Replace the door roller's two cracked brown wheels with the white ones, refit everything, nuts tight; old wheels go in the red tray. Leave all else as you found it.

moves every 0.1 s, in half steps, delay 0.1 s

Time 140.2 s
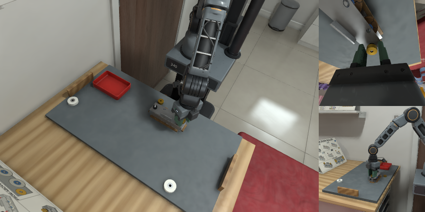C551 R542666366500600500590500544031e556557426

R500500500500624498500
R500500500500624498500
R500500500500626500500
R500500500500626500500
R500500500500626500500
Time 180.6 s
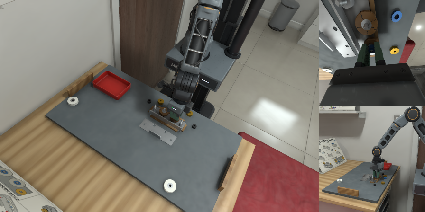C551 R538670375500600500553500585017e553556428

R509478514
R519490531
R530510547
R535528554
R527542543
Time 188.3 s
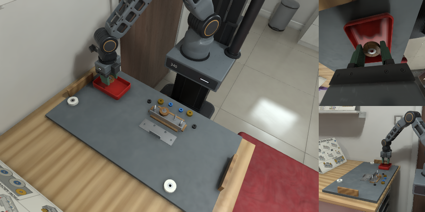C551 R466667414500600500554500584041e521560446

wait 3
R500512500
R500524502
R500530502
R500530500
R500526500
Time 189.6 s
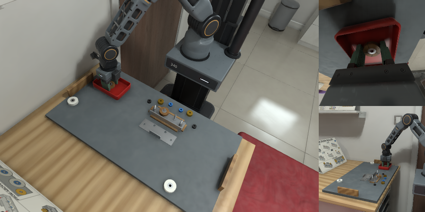C551 R466676415501600500554500584041e517565444

hold
hold
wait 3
R500490500
R500478500
R500464500
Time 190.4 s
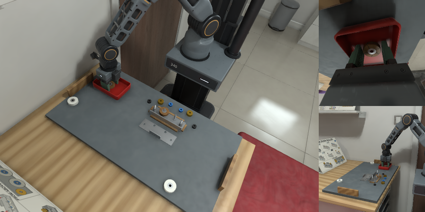C551 R466676415501600500554500584047e517565444

R498456498500502500511
R483452487500512500500
R466454474500524500500
R438464455500540500500
R419474441500554500500
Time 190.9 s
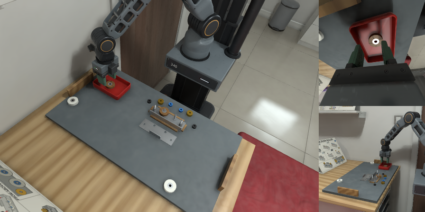C551 R463665412500600500561500579047e520562445

R405486432500560500500
R406496431500560500500
R411506434498558500500
R419516441498556502500
R441524459498548502500
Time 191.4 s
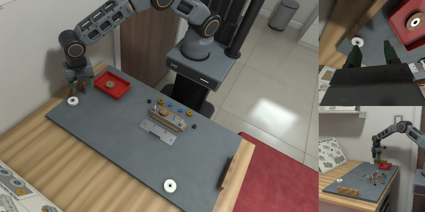C551 R440661395501600500592499539058e508581436

R465526477500536500500
R483518489500520500500
R493508495498508502500
hold
hold
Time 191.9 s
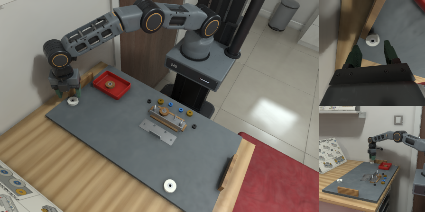C551 R431666389500600500599500513058e502598432

hold
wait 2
R502512500
R504524499
R504532499
R502534500
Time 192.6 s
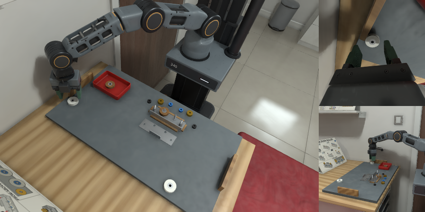C551 R432668389500600500599500513058e502598432

R500532500
R500530500
R500522500
R500516500
hold
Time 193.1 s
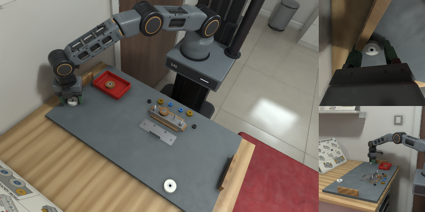C551 R432676389500600500599500513058e501601432

hold
R500500500500500500460
R500500500500500500460
R500500500500500500460
hold
hold
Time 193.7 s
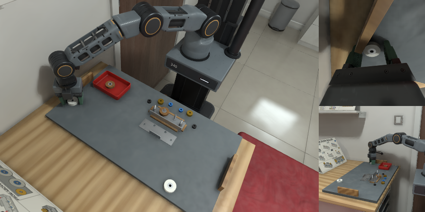C551 R432677389500600500599500513053e501602432

R500500500500500500460
R500500500500500500460
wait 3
R500490500
R500480500
R500470500
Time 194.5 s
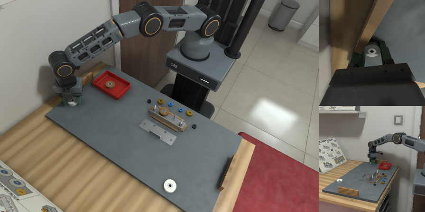C551 R432677389500600500599500513040e501602432

R500464500
R500458500
R504454499
R526460497502494498500
R553470491502486498500
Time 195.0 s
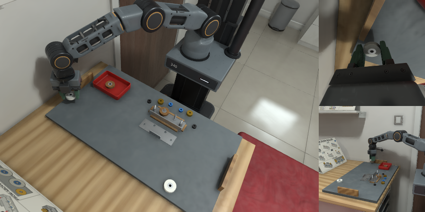C551 R432667388499600499599501513040e502596432

R587478486500478500500
R615482483500472500500
R629486482500470500500
R633490481500470500500
R631494482500470498500
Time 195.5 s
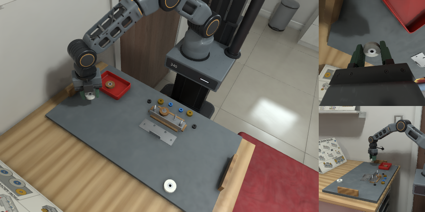C551 R456661385499600500595501532040e516574433

R631498482502470498500
R631500480502470498500
R634502479500470500500
R633502481500468500500
R633504481500468498500
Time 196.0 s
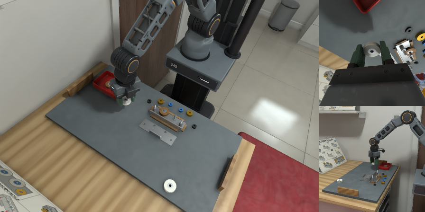C551 R490660381499600500583500556040e534559434

R631508480500470498500
R633510479500470498500
R625514481500470498500
R615518483500470498500
R587522486500476500500
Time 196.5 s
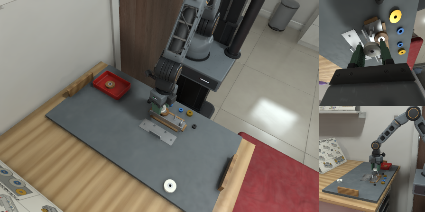C551 R524662377500600500564500577040e549554433

R557522490500482500500
R525516495500490498500
R507506496
hold
hold
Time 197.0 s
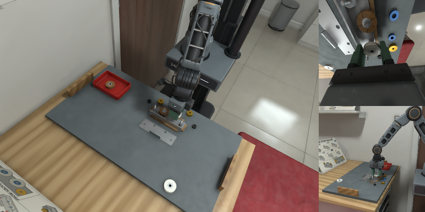C551 R537667375500600500553500585040e554554431

R500500500
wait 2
R500502500
R498506500
R498508500
R498508500
R500508500
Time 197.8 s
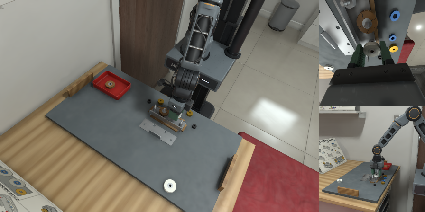C551 R537668375500600500553500585040e553555430

R500508500
hold
hold
hold
R500508500
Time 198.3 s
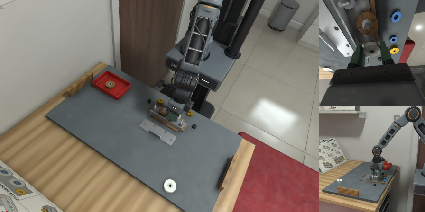C551 R537669375500600500553500585040e553555429

R500516500
R500522500
R500520500
R500516500
R500510500500500500510
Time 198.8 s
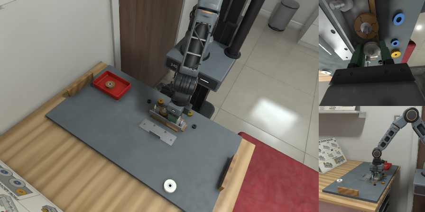C551 R537673375500600500553500585040e552557427

R500506500500500500506
hold
hold
hold
hold
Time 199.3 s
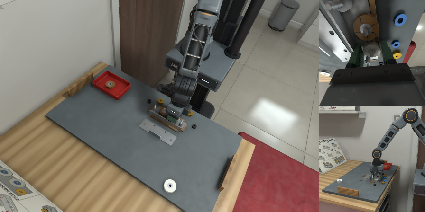C551 R537675375500600500553500585046e552558426

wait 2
R500488500
R500478502
R500466502
R498460502
R487464507
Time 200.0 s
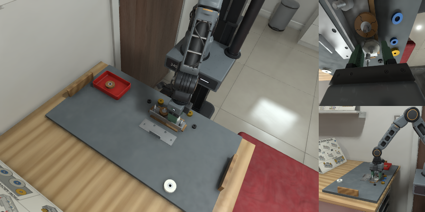C551 R537671375500600500553500585046e553556428

R475476515
R460490524
R453500530
R460508524
R473510516
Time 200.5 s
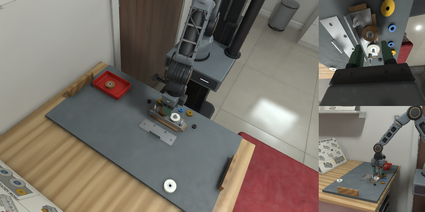C551 R530665379501600500553500585046e551553434

R487508507
R496504503
hold
hold
hold
hold
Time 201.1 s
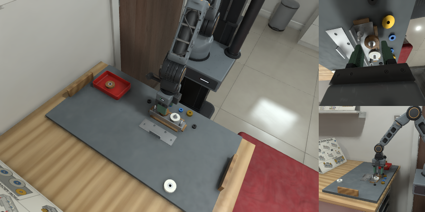C551 R526667382500600500553500585046e549553434

hold
R500512500
R500524500
R500530498
R500528498
R500524500
R500516500
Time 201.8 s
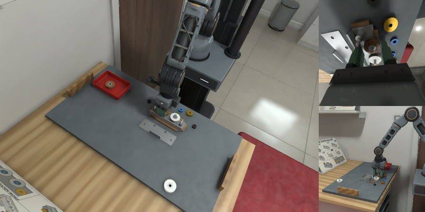C551 R526672381500600500553500585046e547556430

hold
R500502500
R500500500500500500460
R500500500500500500460
R500500500500500500460
R500500500500500500460
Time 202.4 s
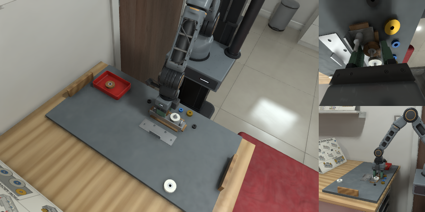C551 R526674381500600500553500585042e547557429

R500500500500500500490
R500500500500500500490
R500500500500500500490
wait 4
R500490500
R500476500
R500462502
R498454502
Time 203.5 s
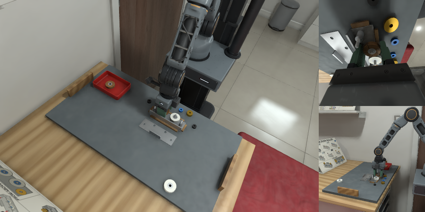C551 R526671381500600500553500585041e548556430

R486444509
R465438517
R436450535
R410466549
R395486558
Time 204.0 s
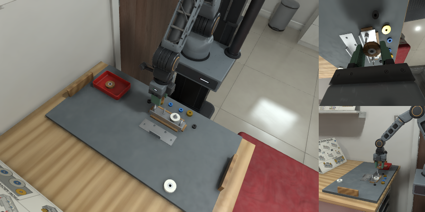C551 R517658387501600499553500585041e548550440

R390500561502500502500
R390514561
R392522559
R397530558
R408536551500502502500
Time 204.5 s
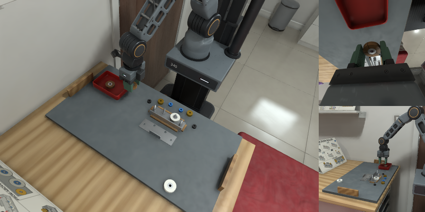C551 R489660402501600500553500585041e537552444

R434538536
R459534521
R484520509
hold
R500502500
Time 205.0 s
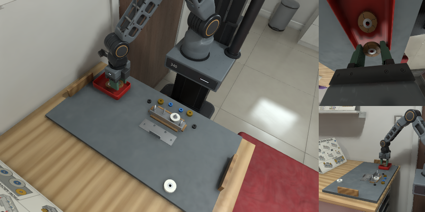C551 R476667408500600500554500584041e526558444

hold
hold
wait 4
R500518500
R500534500
R500540500
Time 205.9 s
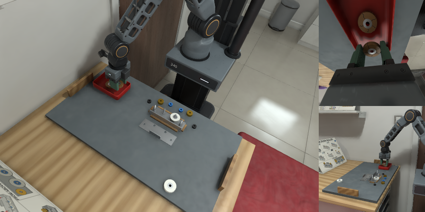C551 R477668408500600500554500584041e526558444

R498532500
R500522500
R500516500500500500510
R500508500500500500506
hold
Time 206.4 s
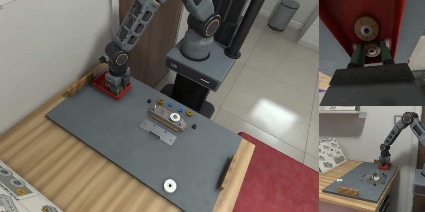C551 R477676408500600500554500584041e522562441

hold
hold
hold
hold
hold
R500490500
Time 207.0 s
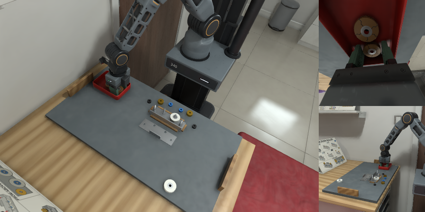C551 R476676408500600500554500584047e522562441

R500478500
R500464502
R504458497500498500511
R512462479500490502500
R523470454503478504500
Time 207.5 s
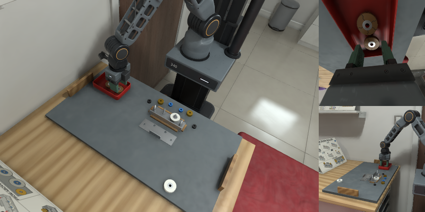C551 R477669408500600500553500585047e525559443

R535478423503464505500
R547484401503454505500
R555490391503452505500
R557492386502450508500
R556494385500450508500
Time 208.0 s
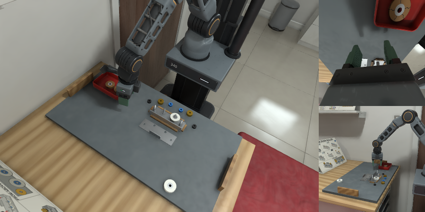C551 R488664385494600502519499598058e532559435

R558496384500450508500
R557498386500450508500
R558500384498448509500
R556502385497450507500
R556502383495450507500
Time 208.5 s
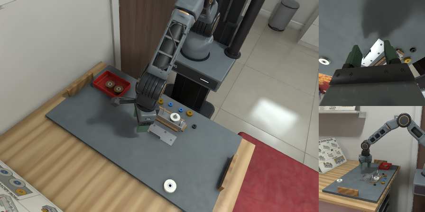C551 R504663355487599497473499596058e540565422

R558504382495450507500
R558506382495450507500
R558508382493448507500
R558512382493448506500
R553516391493450506500
